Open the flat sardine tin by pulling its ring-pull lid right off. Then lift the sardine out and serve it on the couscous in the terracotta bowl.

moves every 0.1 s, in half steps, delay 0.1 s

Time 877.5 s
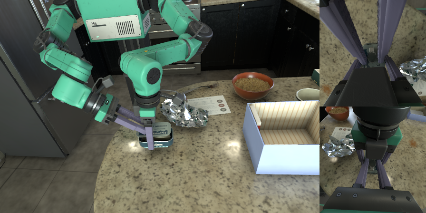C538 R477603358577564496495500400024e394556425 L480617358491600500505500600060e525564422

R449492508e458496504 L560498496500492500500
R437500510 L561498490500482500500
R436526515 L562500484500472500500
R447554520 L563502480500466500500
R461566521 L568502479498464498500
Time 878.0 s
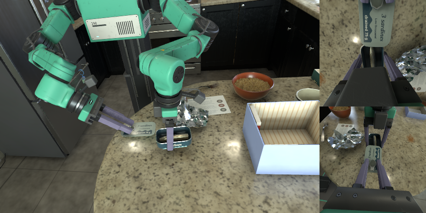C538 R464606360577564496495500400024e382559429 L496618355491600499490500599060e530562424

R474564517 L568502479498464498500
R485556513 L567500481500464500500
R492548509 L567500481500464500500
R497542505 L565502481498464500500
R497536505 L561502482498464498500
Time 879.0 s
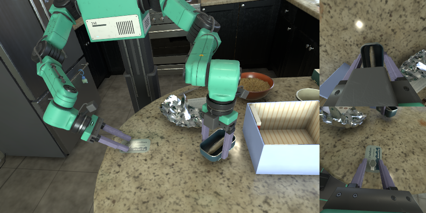C538 R459626363577564496495500400036e385566431 L527621344493600495436500577060e530559422

L506532501500496498500
L500520502500498498500
R497498504 L498506502500498500516
R491484504
R485468503 L497500504
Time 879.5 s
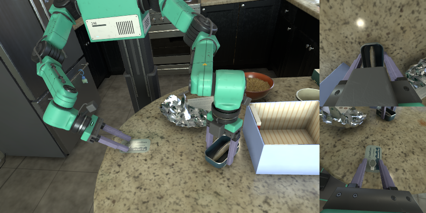C538 R458626363577564497495500400036e384566432 L529626343494600495433500574060e527560421

R487472503
hold
R497496504
L499496504
hold
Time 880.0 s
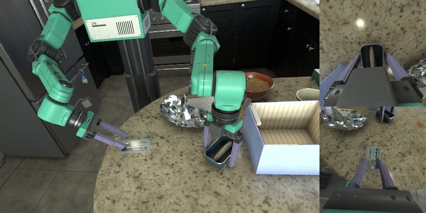C538 R457622363577564497495500400036e381565432 L529627343493600494433500574076e528560422

hold
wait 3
L497496505
hold
L497496505
hold
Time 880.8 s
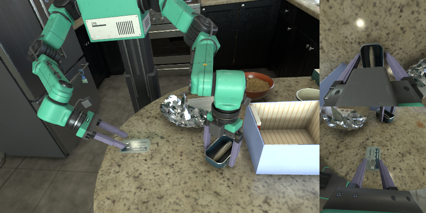C538 R457622363577564497495500400036e381565432 L528627344493600494433500574076e528560422

hold
R485476503 L499478504
R469456504e467480503 L503460507
R452450506e456476505 L506456511503500496500
R447456510 L509464516506500493500
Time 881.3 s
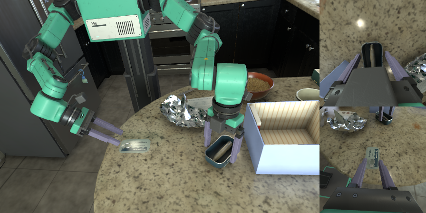C538 R451615363576564496495500400036e374562433 L529621344494600495433500574076e530559423

R452464506500500500500 L511476517508500491500
R465474503 L511488515508500491500
R481486502 L506496509
hold
L501498504500500498500
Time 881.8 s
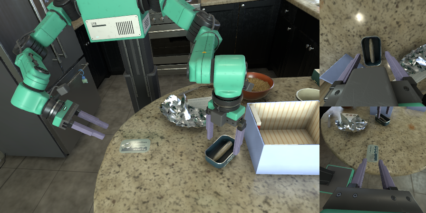C538 R443609363576564496495500400036e369560435 L532618347500600500433500574076e530558422

L499498504500500498460
L497498504500500500460
L497498504500500500460
L499496504500500500466
hold
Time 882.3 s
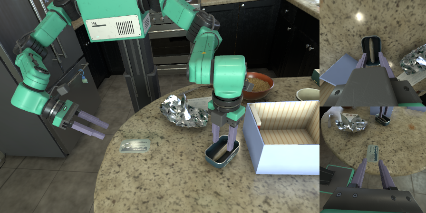C538 R443609364576564496495500400036e369560435 L532618347500600500433500574027e530557422

L499498504
hold
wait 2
L499514504500500500497
L499532504500498500496
L502540502
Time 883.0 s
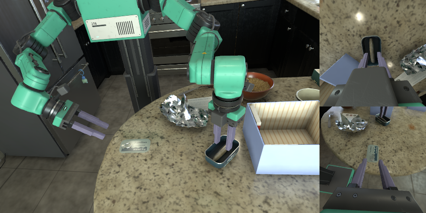C538 R444609364576564496495500400036e369560435 L532620347500600501433500574023e529558422

L502534502
L500518502
hold
L497498504498500500500
L499498504498500500497
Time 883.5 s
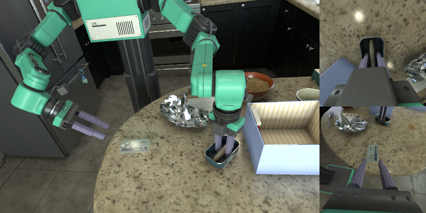C538 R444609363576564496495500400036e369560435 L532626346500600500432500574023e528560421

L499498504
hold
L497498504500500500497
hold
L497496504500500500497
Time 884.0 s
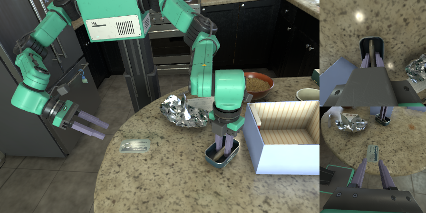C538 R444609364576564496495500400036e369560435 L532627346500600500432500574017e528560421

hold
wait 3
L499494504
L499474504
L499452506e514482501
L501440516
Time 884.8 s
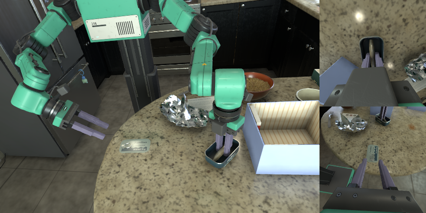C538 R444609363576564496495500400036e369560435 L532623346500600500432500574014e530558422

L504440531
L512452560500500500497
L519464586500500500496
L524472603502500502509
L523476607502500502497
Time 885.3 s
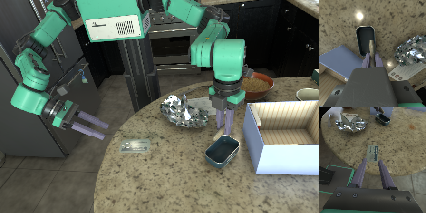C538 R444610363576564496495500400036e369560435 L535611360501600499432502574012e547554438

L527476606502500500497
L530476604
L537476599
L533480576e509400555
L517488538e501458527
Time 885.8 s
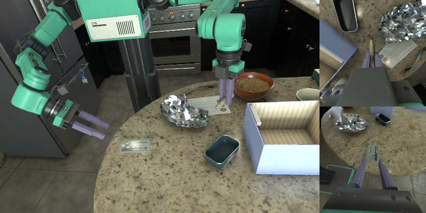C538 R444609364576564496495500400036e369560434 L544605386501600499432502574012e558526459

L504496509
hold
L500498500502500500500
hold
hold
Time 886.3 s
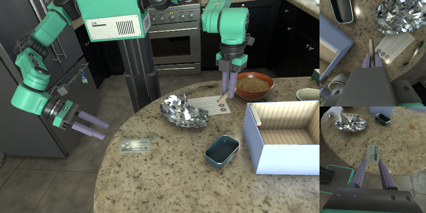C538 R444610363576564496495500400036e369560434 L546605388500600500432500574012e558525460

L506480511
L518468522
L539472541
L556486556
L568494567
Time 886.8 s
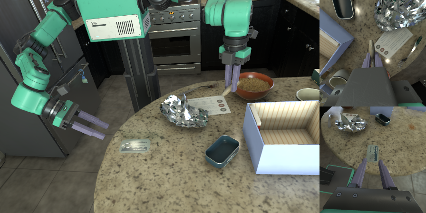C538 R444610363576564496495500400036e369560434 L552600394500600500432500574012e556516467

L570498569
R500498502 L570500569500502500500
L568500567
L566506565
L559514559
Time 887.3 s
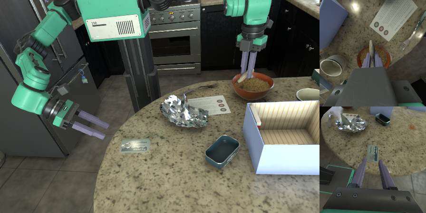C538 R444609364576564496495500400036e369560434 L570600411500600500433500574012e553507477

L537526538
L515532517
L501522504
L498506502
hold
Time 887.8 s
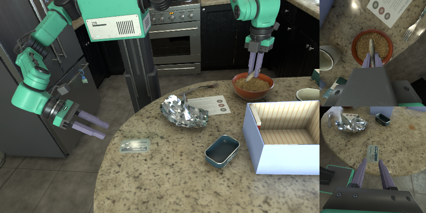C538 R444609363576564496495500400036e369560434 L577607418500600500433500574012e553508477

hold
L498512502
L498526502
L498534500
L500534500
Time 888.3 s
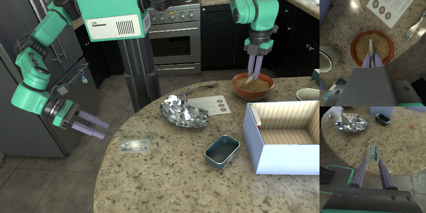C538 R444609364576564496495500400036e369560434 L577611418500600500433500574012e554510476

L500532500
L498526502
L498514502
hold
L497500504
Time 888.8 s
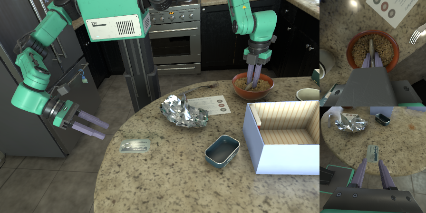C538 R444609364576564496495500400036e369560434 L577617417500600500433500574012e555512473

hold
hold
hold
L500498502500500500514
hold
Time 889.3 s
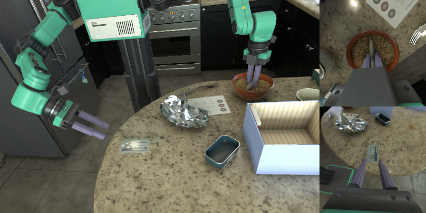C538 R444609364576564496495500400036e369560434 L577618417500600500433500574012e555512473

hold
hold
L498490502
L497470504
L497450504
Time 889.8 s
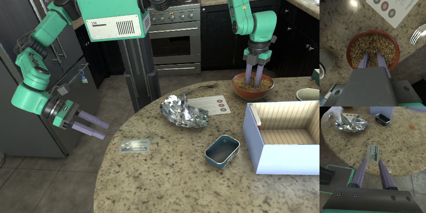C538 R444609363576564496495500400036e369560434 L577616417500600500433500574026e555511474

L498436502
L498426502
L500418502
L498418502
L497432504
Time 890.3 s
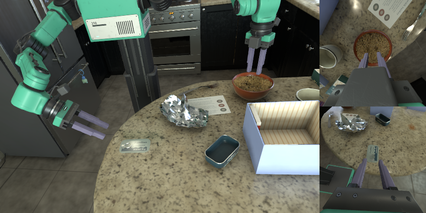C538 R444609364576564496495500400036e369560434 L577598417500600500433500574026e551505481

L497454504
L500478502
L500492502
hold
hold
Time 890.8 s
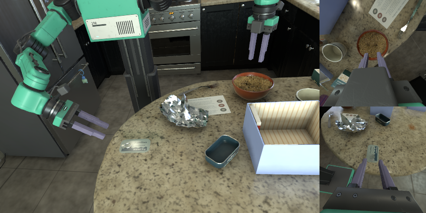C538 R444609363576564496495500400036e369560434 L577590417500600500433500574026e550504482

hold
hold
hold
hold
hold
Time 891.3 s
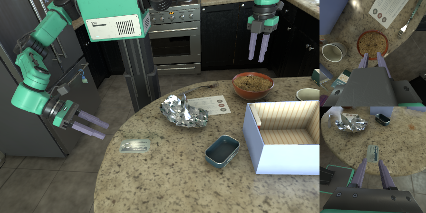C538 R444609364576564496495500400036e369560434 L577590417500600500433500574026e550504482

hold
hold
hold
hold
hold
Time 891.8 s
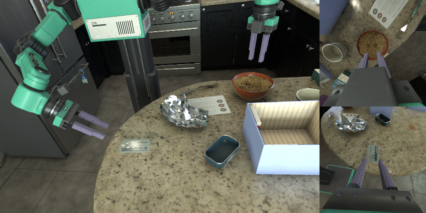C538 R444609363576564496495500400036e369560434 L577590417500600500433500574026e550504482

done
